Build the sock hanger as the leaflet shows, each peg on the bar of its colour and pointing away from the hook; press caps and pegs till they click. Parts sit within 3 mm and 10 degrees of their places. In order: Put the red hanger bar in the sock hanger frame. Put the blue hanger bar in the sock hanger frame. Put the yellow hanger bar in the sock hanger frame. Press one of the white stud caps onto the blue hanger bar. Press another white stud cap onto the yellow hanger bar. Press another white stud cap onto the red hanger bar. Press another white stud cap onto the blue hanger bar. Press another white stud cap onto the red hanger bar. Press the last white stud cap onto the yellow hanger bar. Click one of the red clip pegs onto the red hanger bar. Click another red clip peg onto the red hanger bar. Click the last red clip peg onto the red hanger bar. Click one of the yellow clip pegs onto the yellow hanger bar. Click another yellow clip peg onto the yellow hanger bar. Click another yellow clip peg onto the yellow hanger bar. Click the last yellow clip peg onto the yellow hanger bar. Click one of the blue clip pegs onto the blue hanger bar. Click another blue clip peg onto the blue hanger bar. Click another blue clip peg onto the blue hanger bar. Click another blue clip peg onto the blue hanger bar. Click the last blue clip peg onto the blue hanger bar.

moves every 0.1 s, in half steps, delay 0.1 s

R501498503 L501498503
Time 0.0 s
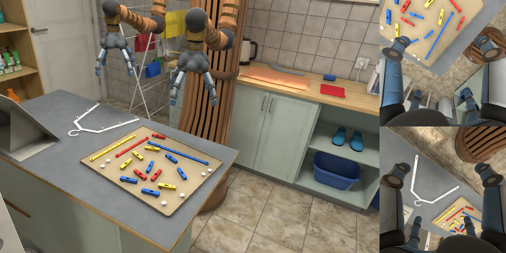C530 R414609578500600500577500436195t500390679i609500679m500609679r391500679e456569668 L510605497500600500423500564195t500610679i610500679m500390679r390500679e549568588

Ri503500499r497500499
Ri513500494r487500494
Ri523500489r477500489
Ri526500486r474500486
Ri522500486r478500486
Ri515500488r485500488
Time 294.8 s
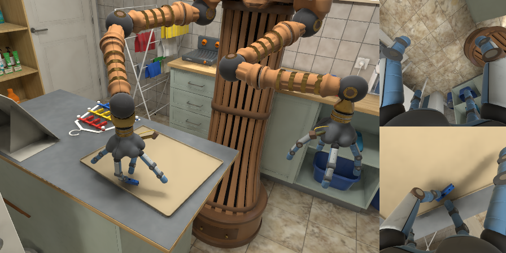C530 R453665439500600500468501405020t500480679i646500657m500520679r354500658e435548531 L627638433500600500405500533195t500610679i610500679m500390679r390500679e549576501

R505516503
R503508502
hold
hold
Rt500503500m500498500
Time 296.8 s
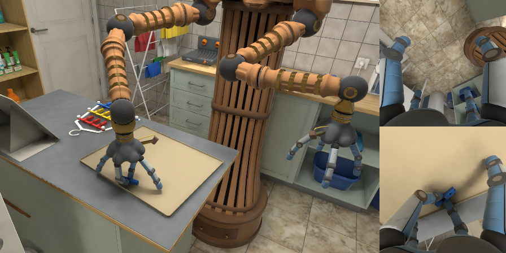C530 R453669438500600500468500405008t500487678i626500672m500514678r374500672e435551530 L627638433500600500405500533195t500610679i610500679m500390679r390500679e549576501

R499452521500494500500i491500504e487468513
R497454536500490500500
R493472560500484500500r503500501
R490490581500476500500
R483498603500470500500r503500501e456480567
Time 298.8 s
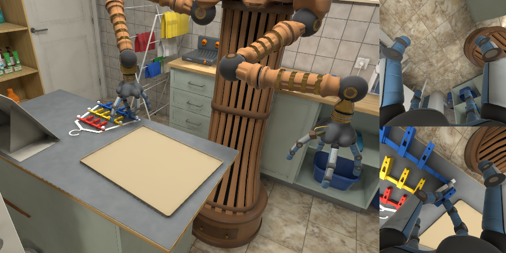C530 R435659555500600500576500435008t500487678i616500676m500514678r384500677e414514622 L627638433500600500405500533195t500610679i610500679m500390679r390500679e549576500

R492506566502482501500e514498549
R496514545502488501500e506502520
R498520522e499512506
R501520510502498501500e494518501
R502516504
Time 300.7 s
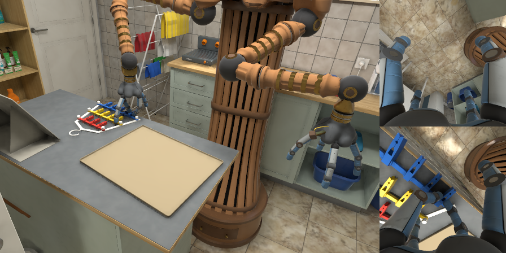C530 R433668568500600500584500446008t500487678i616500676m500514678r384500677e417519636 L627638433500600500405500533195t500610679i610500679m500390679r390500679e549576500

R503510502
R503510502
R503508502
R503506502
R502506501
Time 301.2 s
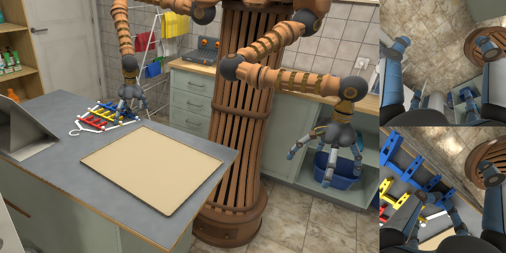C530 R433670568499600500584500446008t500487678i616500676m500514678r381500675e417522637 L627638433500600500405500533195t500610679i610500679m500390679r390500679e549576500

hold
hold
R502502501t500512493m500484491r503500502
R502500501t500504498m500494497r501500501
R502498501t500499500m500501500r501500500
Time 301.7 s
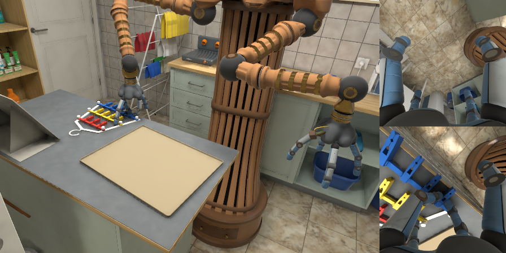C530 R433670568499600500584500446008t500487678i616500676m500514678r380500675e417522637 L627638433500600500405500533195t500610679i610500679m500390679r390500679e549576500

Rt500499500m500501500r501500500
R502496501t500498500m500501500
R503490502t500500499m500499499
R504476500t500497499i502500499m500502499r499500499
R506460494t500491500i513500493m500509500r488500494
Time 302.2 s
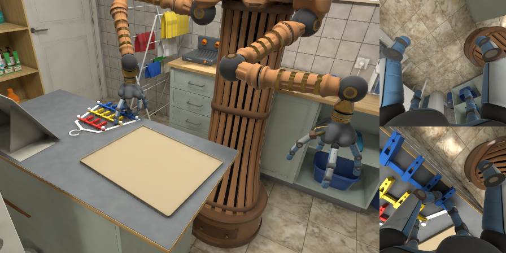C530 R433669568500600500584500446013t500484678i616500676m500517678r380500675e417521636 L627638433500600500405500533195t500610679i610500679m500390679r390500679e549576500

R511454483t500486501i517500491m500515501r485500491
R517458466i521500487m500512501r484500490
R526474443i517500489r485500489
R534490422t500498500i513500491
R542490403i507500494r492500494e474534420
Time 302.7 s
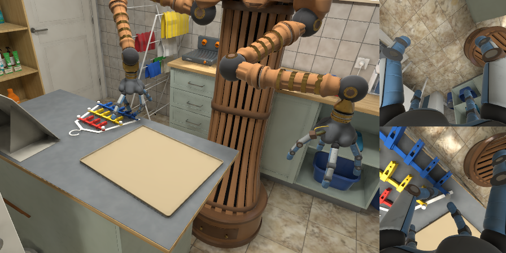C530 R437659558500600500584501446040t500470679i641500662m500530678r360500662e416515631 L627638433500600500405500533195t500610679i610500679m500390679r390500679e549576500

R549480391e476548426
R552468386i503500497
R550460390
R545454401i505500496
R539452416i505500496
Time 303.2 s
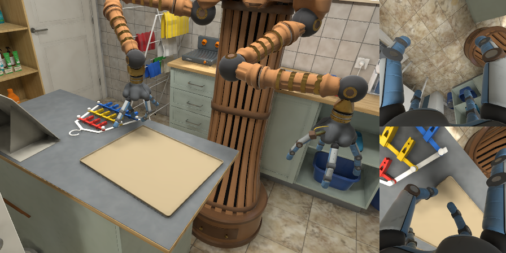C530 R449652528500600501584501446041t500470679i643500661m500530679r354500658e411523607 L627638433500600500405500533195t500610679i610500679m500390679r390500679e549576500

R529452438i503500497
R520454461e505478465
R511462479e506478480
R505468492i503500497e503484495
R504478498i504500496e501490503
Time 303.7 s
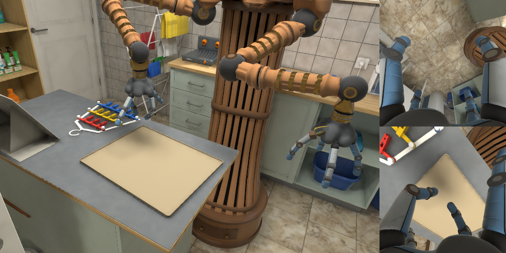C530 R455640515500600501584501446041t500470679i643500660m500530679r354500658e412517594 L627638433500600500405500533195t500610679i610500679m500390679r390500679e549576501

R504486500e500496500
Re499498497
R502496501i503500497
hold
hold
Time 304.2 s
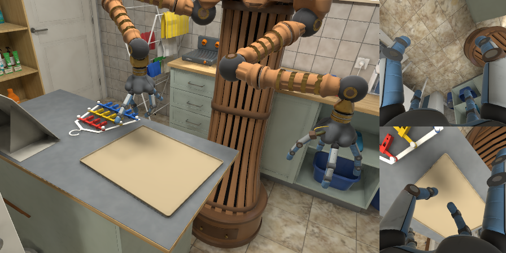C530 R455638515500600500584500446041t500470679i643500660m500530679r354500658e412515594 L627638433500600500405500533195t500610679i610500679m500390679r390500679e549576501

hold
Ri503500497
hold
hold
Ri503500497
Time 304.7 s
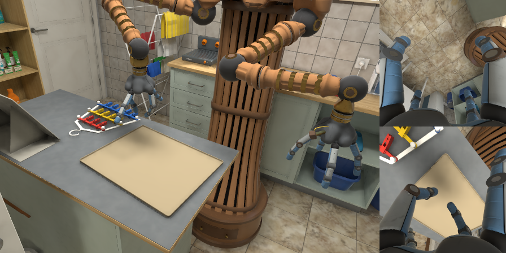C530 R455638515500600500584500446041t500470679i641500662m500530679r354500658e412515594 L627638433500600500405500533195t500610679i610500679m500390679r390500679e549576501

hold
Ri503500497
Ri503500497
Ri503500497
Ri503500497
Ri503500497
hold
Ri505500496
Ri506500495
hold
Ri505500496
Ri505500496
Ri505500496
Ri503500497
done
